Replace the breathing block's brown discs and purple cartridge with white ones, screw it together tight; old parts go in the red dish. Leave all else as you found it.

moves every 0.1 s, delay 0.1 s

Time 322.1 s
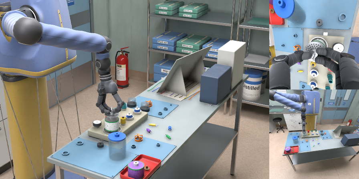C523 R473744744516598486415521548009t500482659i515514660m485513660e390620685

hold
R500500502
hold
R500499501
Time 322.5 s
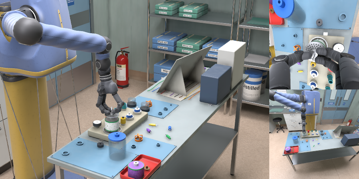C523 R473745744516598485415521548009t500482659i515514660m485513660e390621685

Rt500503499m500498499
R500499501t500504498m500497498
R500502501i500495497
R500505502m500496498
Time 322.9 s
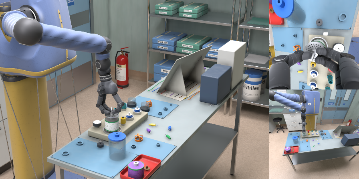C523 R473745744516598485415521548009t500482659i515514660m485513660e390621685

R500506502
R500505502t500503498i500496497m500498499
hold
Rt500504498i500495497
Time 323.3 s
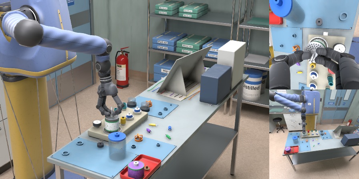C523 R473747744516598485415521548009t500482659i515514660m485512659e391622685

Rm500497500
Rt500505498
R500499501
hold
Rm500497499
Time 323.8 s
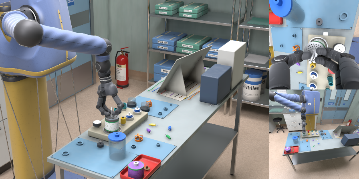C523 R473747744516598486415521548009t500482659i515514660m485512660e391622685

hold
R500498501
hold
hold
hold
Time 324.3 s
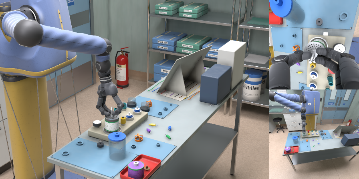C523 R473747744516598485415521548009t500482659i515514660m485513660e391622685

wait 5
Rt500503498i500497498m500498499
Rt500501500i500499500m500499500
Rt500498500i500501500m500501500
Rt500497500i500503500m500503500
Rt500495500i500504500m500505500
Rt500493500i500508500m500509500
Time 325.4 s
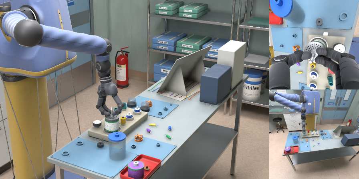C523 R473747744516598485415521548011t500481659i515515660m485513660e391622685

R499499502t500493500i500509500m500511500
hold
Rm500505500
Ri500502500
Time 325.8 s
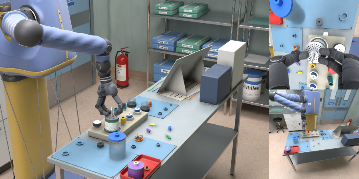C523 R473747744516598485415521548028t500474659i515524660m485524660e391622685

hold
hold
R500497501
R500493502
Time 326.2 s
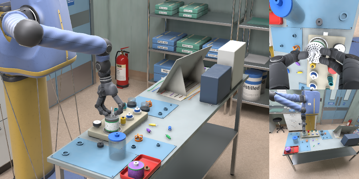C523 R473747744516598485415521548030t500472659i515525660m485525660e391622685

R499488502
R499484502
R499485501
R500490501500500500500
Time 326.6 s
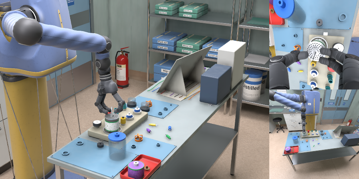C523 R473743744516598486415521548031t500472659i515525660m485525660e390620685

hold
hold
hold
R499498502
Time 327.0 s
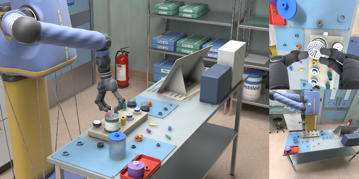C523 R473741744516598486415521548031t500472659i515525660m485525660e389619685

hold
hold
hold
Rt500494506i500506506m500506506
Rt500478516i500525517m500525517
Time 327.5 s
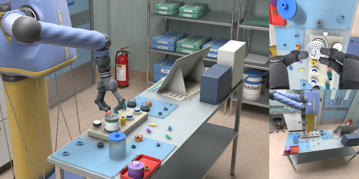C523 R473741744516598486415521548031t500472659i515526660m485526660e389619685

Rt500452520i500549520m500549520
Rt500444512i500555512m500555512
Ri500537503m500537503
Rt500478497i500521497m500521497
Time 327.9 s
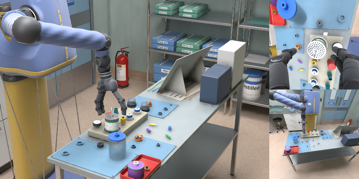C523 R473741744516598486415521548134t500421680i515577681m485577681e389619685

hold
hold
R500487501t500503499i500498499m500498499
R500474501t500512500i500489500m500489500
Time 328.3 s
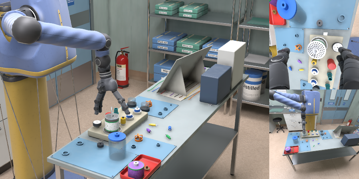C523 R473741744516598486415521548152t500408677i515590678m485590678e389619685

R500463498i500489500m500488500e487474501
R501461492501500501500t500511500i500489500m500489500e485463504
R504471477502500502500t500508499i500490499m500489499e480472501
R507485462503500503500t500507499i500490499m500489499
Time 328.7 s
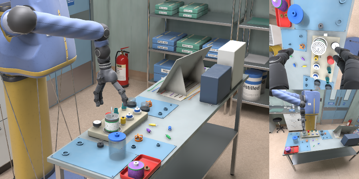C523 R473726741516598487415520548132t500421677i515576679m485576678e385609686

R509499449504500505500t500506500i500489500m500489500
R510504442504500505500t500506500i500489500m500495500
R510511441504500505500t500507500i500495500m500494500e490512494
R510515444504500505500t500508500i500495500m500495500e497512496
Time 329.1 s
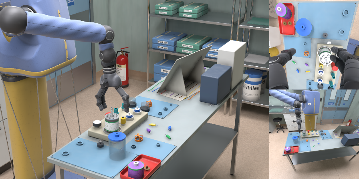C523 R477726719509599493414511549112t500429677i515563678m485565678e377608683

R509521448504501505500t500508500e506515498
R508526453503501504500t500500501i500496500e511518499
R506529467502500503500t500499500i500499500
R503528483t500502500m500499500e507524497
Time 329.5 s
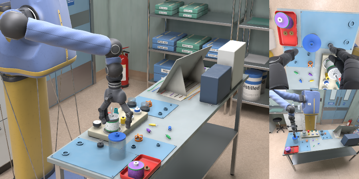C523 R481736698501600499414501550102t500435677i515560678m485560678e378613682

R501518495t500503499i500498500m500497500e503519497
R499507500t500507500i500495500m500494500e501512498
Rt500501500i500499500m500499500e502504500
Rt500501500i500502500m500502500
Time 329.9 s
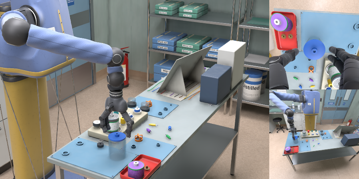C523 R481743695501600500413501550095t500439677i515557678m485557678e380620681

Ri500503500m500503500
hold
hold
hold
R499507502
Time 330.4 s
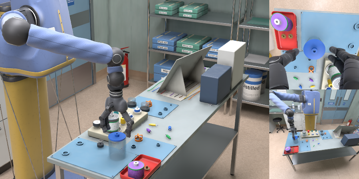C523 R481743695501600499413501550098t500439677i515559678m485559678e380620681

R500516502
R500523501
R500523501
R499522502
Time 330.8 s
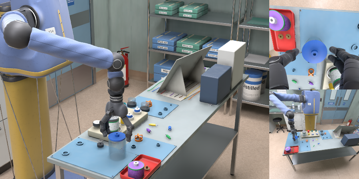C523 R482751695501600500413501550098t500439677i515559678m485559678e381623681

R499517502
R499509502
hold
hold
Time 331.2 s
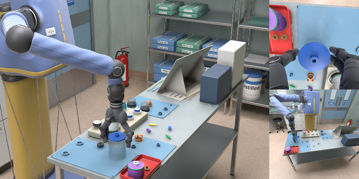C523 R482757695501600500413501550098t500439677i515559678m485559678e382627681

hold
Rt500505500i500496500m500496500
Rt500506500i500495500m500495500
Rm500495500
Ri500495500m500495500
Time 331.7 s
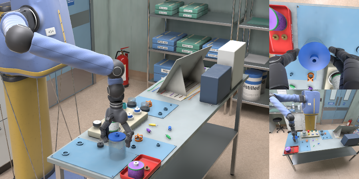C523 R482757695501600499413501550090t500443677i515556678m485556678e382627681

Ri500495500m500495500
Rt500501500i500495500m500495500
Rt500504500i500495500m500495500
Rt500505500i500495500m500495500
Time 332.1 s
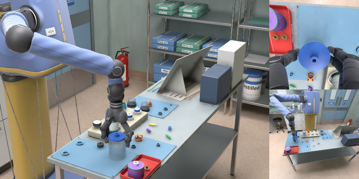C523 R482757695501600499413501550083t500445677i515551678m485551678e382627681

Rt500505500i500495500m500495500
Rt500499500i500499500m500495500
Rt500505500i500496500m500496500
Rt500511499i500492499m500493499
Rt500518498i500488499m500490499
Rm500489499
Rt500517498i500487499m500488499
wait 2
R499486504i500487498
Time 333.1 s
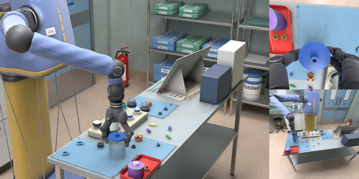C523 R482757695501600500413501550076t500449677i515547678m485547678e382627681

R498473509e497486501
R497459520
R494453532
R493450541
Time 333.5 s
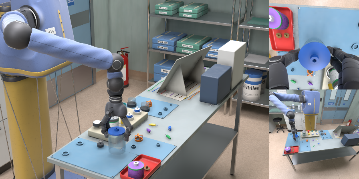C523 R481748699501600499413501550076t500449677i515547678m485547678e380622681

R493450544e500477505
R494451544e504475507
R494451544e504477507
R493452545e503477507
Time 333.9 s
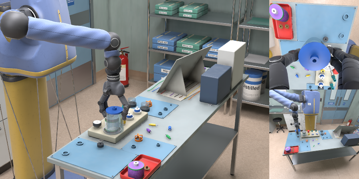C523 R478728715502600499413502550076t500449677i515547678m485547678e379612683

R492455547e505475509
R492466548e510464515
R493481547e513458519
R494503536e516477515
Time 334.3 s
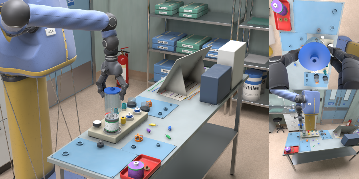C523 R475711733502600499413502550076t500449677i515547678m485547678e380599687

R496522523e515503505
R498534510501500501500e513519497
R499533504e509521495
R499520502e505514497
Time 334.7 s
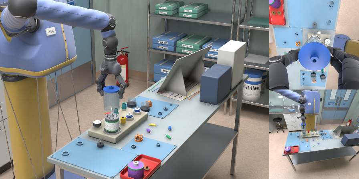C523 R473718744501600499413501550076t500449677i515547678m485547678e387596690

R499507502
hold
R499498503
hold
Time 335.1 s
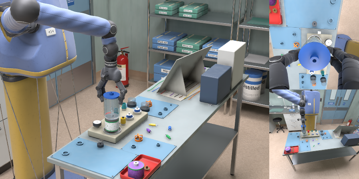C523 R473724744501600499413501550076t500449677i515547678m485547678e388599690

hold
hold
hold
hold
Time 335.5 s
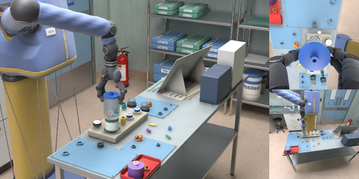C523 R473724744501600499413501550076t500449677i515547678m485547678e388599690

R499499502
R499501502
R499503502
R500503502501500500500
R500503502
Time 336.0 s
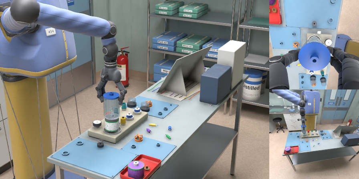C523 R473725744501600499413501550076t500449677i515547678m485547678e388599690

R499503502
R499504502
R500504501
R500503501
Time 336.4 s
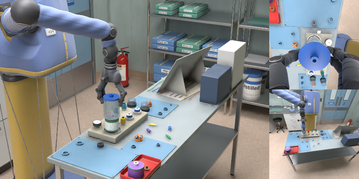C523 R473728744501600500413500550076t500449677i515547678m485547678e388601689

R500503501
R499503502
R499504502
R499504502
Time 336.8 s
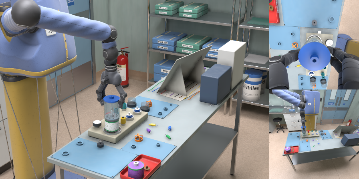C523 R473730744501600500413500550076t500449677i515547678m485547678e389603689

R500504501
R500502501
hold
hold
